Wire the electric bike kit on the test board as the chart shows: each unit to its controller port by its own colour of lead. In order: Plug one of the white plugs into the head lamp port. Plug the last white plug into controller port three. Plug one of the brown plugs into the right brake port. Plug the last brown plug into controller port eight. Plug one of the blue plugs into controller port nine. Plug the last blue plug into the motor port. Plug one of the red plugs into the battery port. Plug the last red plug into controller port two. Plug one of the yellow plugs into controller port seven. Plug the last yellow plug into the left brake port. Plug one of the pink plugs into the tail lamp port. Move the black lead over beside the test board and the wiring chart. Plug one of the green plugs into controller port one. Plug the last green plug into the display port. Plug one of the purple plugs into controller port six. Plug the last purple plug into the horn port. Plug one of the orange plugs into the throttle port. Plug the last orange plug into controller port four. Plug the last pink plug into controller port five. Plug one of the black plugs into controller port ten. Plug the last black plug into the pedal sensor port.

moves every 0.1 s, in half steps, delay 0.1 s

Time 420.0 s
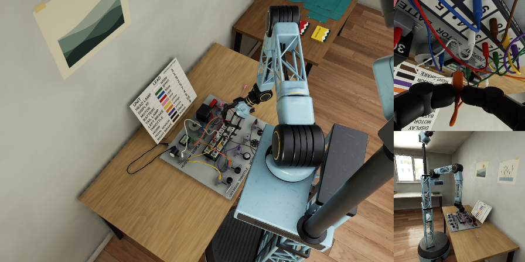C558 R539872501433572482525499403004t500483659i530594676m500511661r470595676e580706504

R503538504t500516490m500475483
R500520500t500514491i500499501m500478485r500499501
R500506500500502500500t500511493i500497501m500483489r500496502
Rt500509495m500487492r500497501
Ri500499500r500499500
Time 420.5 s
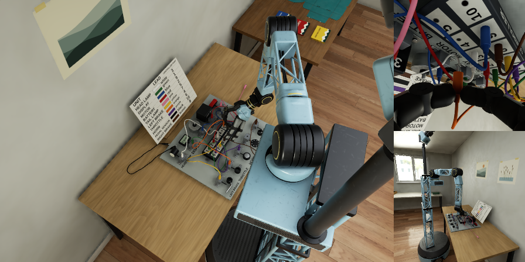C558 R540880503432570480530502405004t500483659i530594677m500511661r470594677e581717504

R500500500i500502500r500501499
R499510502
R497522501499500502500
R496530498496500503500
R496534500
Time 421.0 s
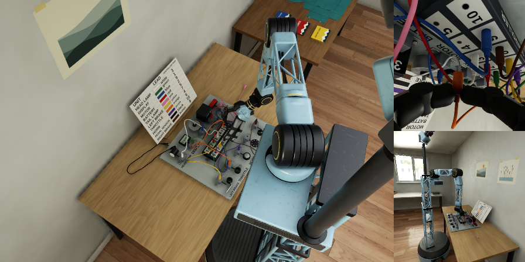C558 R540883503431570480530502405005t500483659i530594677m500511661r470593677e581719504

R493532501499500502500
R489526499e507532499
R494514499i500500499m500486492r500501500e507514499
R498504499
R500500500
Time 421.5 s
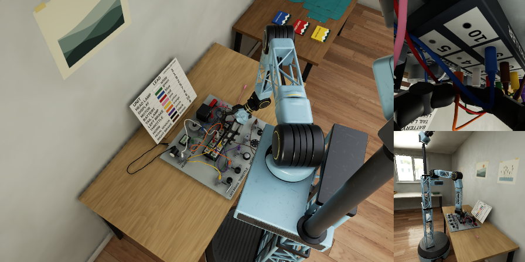C558 R538890503430568478530501405005t500483659i530594677m500511661r470593676e581727504

hold
hold
R503504499499500506500
R506508501496500512500
R506510501495500513500t500510494i500501500m500485491
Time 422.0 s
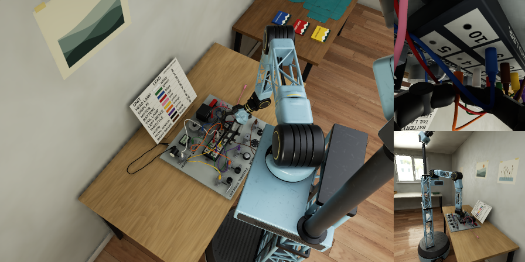C558 R538890503429567478530501405005t500483659i530594676m500511661r470594676e582728504

R504510500497500510500m500486492
R500510500499500506500
R500512500
R502514501
R502518501m500485491
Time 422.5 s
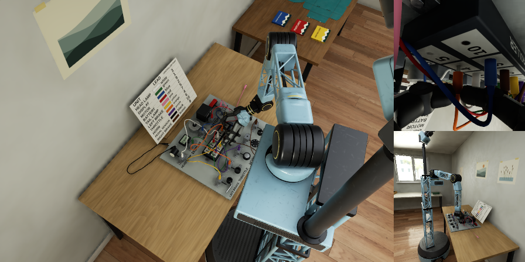C558 R539893503424561477530501405005t500483659i530595676m500511661r470594676e585736503

R502522501t500512493m500482489r500501500
R502522501t500513492m500480487
R502518501t500515491m500478486
Rt500516490m500475484
Rt500518489m500473482
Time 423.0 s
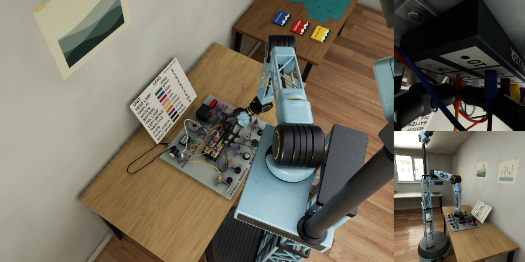C558 R539896503424561477530501405005t500483659i530595676m500511661r470595676e585739503

Rr500499500
hold
Rt500518488
hold
hold
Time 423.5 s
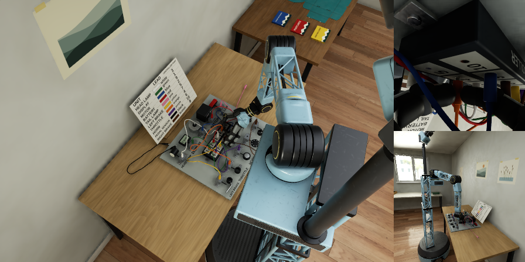C558 R539896503424561477530501404004t500484659i530595676m500511661r470594676e585739503

R502504501501500498500m500473481
R500500500502500492500t500514490i500504498m500478485r500505498
R496494500507498479500t500505496i500516492m500492493r500518491
R489486499511498463500t500496499i500520489m500505498r500522487
R486476497512500455500t500494500i500516490m500509499r500521485
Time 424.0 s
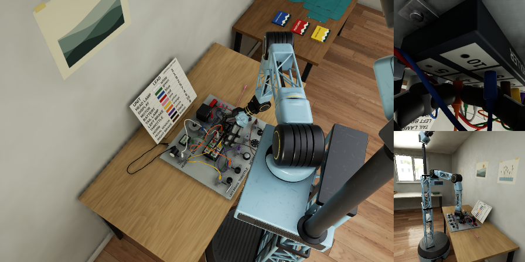C558 R538896503431570479530501405004t500484659i530605672m500511661r470605671e582735504

R485474494513500453500t500493500i500513490m500510500r500515488
R491484495508500468500t500495499i500510491m500507501r500510492e445442496
Rt500498499i500509493m500502500e479478498
R502498501
hold
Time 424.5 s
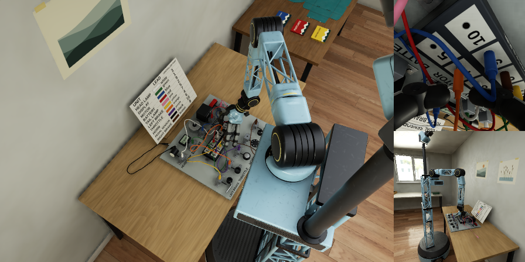C558 R537893503452587485529500404020t500477658i530624658m500521660r470625657e567717504

hold
hold
R501500498
hold
hold
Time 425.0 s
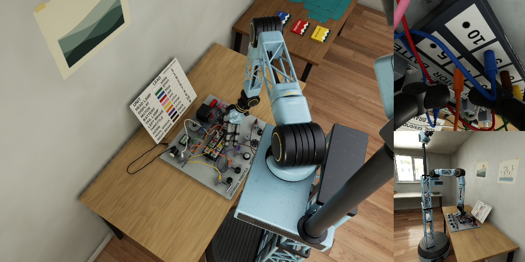C558 R537892502452587485530499404020t500477658i530625657m500520660r470625657e567717504

Rt500503500m500499500
Rt500506500m500495500
hold
Rt500504500m500495500
Rt500503500m500495500
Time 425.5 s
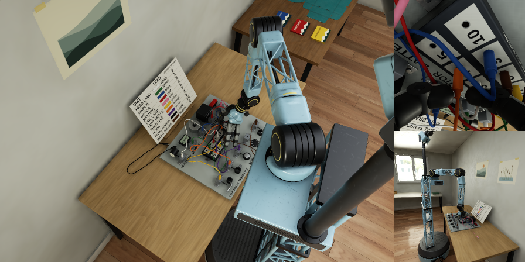C558 R537892502452587485529499404011t500482658i530625657m500516660r470625657e567717504

Rt500503500m500495500
Rt500503500m500495500
Rt500504500m500495500
R498500499t500505497i500497503m500491495r500497502
Rt500511493i500494506m500481489r500494505
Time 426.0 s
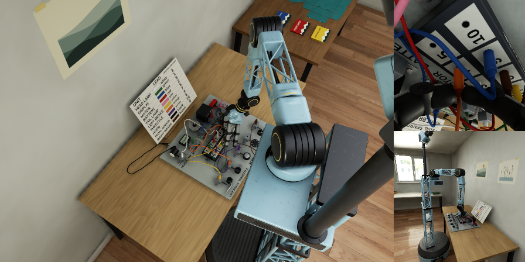C558 R537892502452587485529499404005t500484659i530625657m500512661r470625657e567717504

Rt500517489i500493506m500474482r500493506
R500504500i500492506r500492506
R501508498i500492506r500492506
R501514498i500492506r500492506
R503518499i500492505r500492505
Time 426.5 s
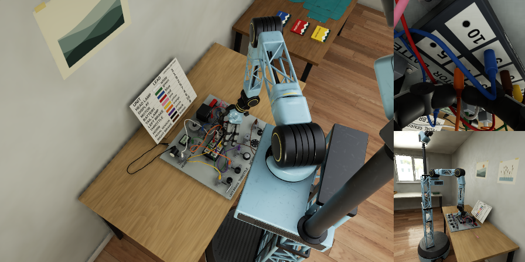C558 R537892502452587485530500404005t500484659i530614666m500513661r470614665e567717504

R504522500i500492505r500492505
R504524500i500492505r500492505
R504518500i500492505r500492505
Ri500493504r500492505
R503516499
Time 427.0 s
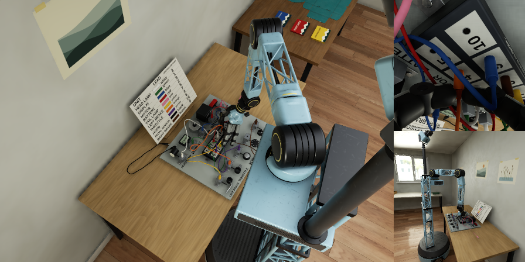C558 R537894503452586485530500404005t500484658i530602673m500513660r470603673e567719504

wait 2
Ri500498500r500499500
hold
Rt500512492i500504498m500479487r500505497
Rt500502497i500517490m500494495r500516490
Rt500493500i500521487m500507499r500516490
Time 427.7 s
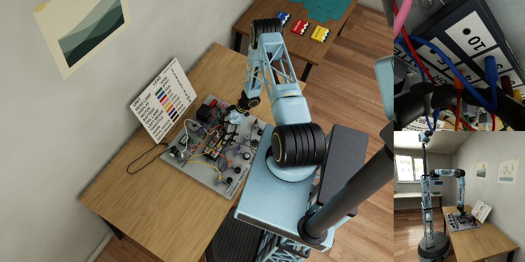C558 R537894503452586485530500404005t500484658i530598675m500513660r470600674e567719504

Rt500492501i500519486m500510500r500516489
R503508499t500491502i500513490m500511502r500514489
Rt500493501i500508494m500506501
Rt500495501m500502501
hold
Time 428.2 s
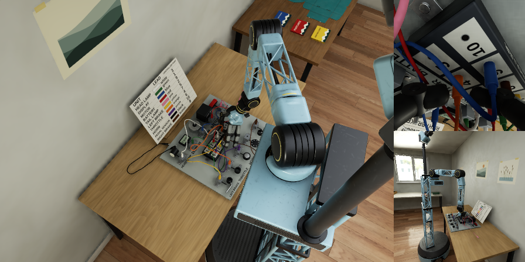C558 R538896503452587485530499404024t500476658i530624658m500522660r470623659e567720504

R505488503m500499500
R512472504t500499500m500499500
R519446507505498498500
R521424511511498497500t500502500
R517422511518496496500e539412494
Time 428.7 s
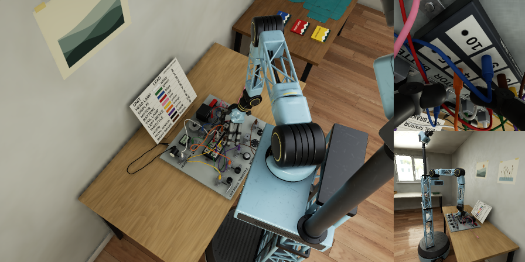C558 R540890503453587486530501405026t500473658i530625657m500522660r470625657e568714504

R511436510522496493500t500502500
R507444508523496494500t500502500
R504444509523496494500e502436488
R508442515524496488500e442432481
R511434531528494481500e402422471
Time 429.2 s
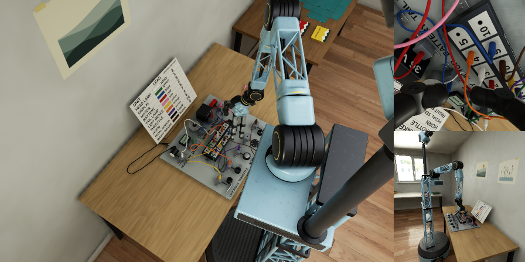C558 R543872507458591502533518407023t500475658i530625657m500522660r470625657e576693501

R514430543528492476500e414422466
R517452550514490473500e461444475
R521480554500490470500e504468488
R521496559493490469500e532488499
R519500559493490467500e557502507
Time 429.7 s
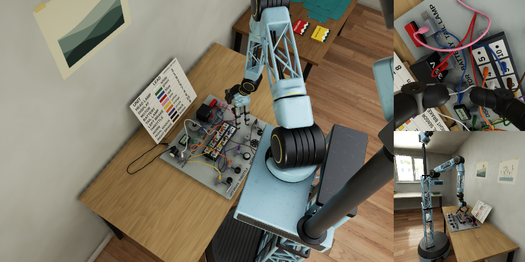C558 R548859518477596514546523414023t500476658i530625657m500522660r470625657e563677495

R519502559495488466500e577518513
R522502561494486468500e564530515
R522504561494486468500e529536513
R521508567498484465500e480538512
R527516586506476458500e425546510
